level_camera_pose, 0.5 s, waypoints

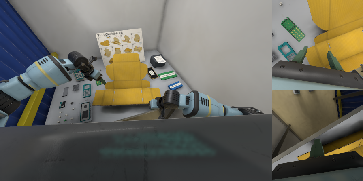R 109 557 276, -27 93 24, -96 -26 -8, 0. L -252 465 441, 16 96 24, 86 -2 -51, 67. Base. Camera 1436, 0 79 61, 100 0 0
R527639319473593524404474492000 L437616360516596524586498449067 B500500500

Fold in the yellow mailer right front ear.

L445620357512596527546518413067
